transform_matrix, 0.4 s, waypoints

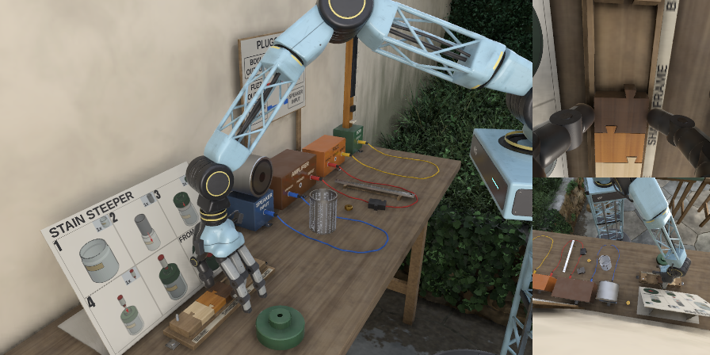R 761 273 43, -3 1 -100, -94 35 3, 53, tips 0 -39 176, 30 95 176, 0 37 178, -30 94 176. Camera 452 1069 690, 21 -89 -40, -97 -22 -3
matrix: -0.353 -0.935 -0.027 0.761 -0.936 0.353 0.011 0.273 -0.001 0.029 -1.000 0.043; gripper: 0.053; thumb: 0.000 -0.039 0.176; index: 0.030 0.095 0.176; middle: 0.000 0.037 0.178; ring: -0.030 0.094 0.176

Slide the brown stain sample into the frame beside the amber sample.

matrix: -0.402 -0.916 -0.019 0.752 -0.916 0.401 0.008 0.258 0.000 0.021 -1.000 0.061; gripper: 0.064; thumb: 0.000 -0.047 0.176; index: 0.030 0.107 0.170; middle: 0.000 0.043 0.178; ring: -0.030 0.106 0.170
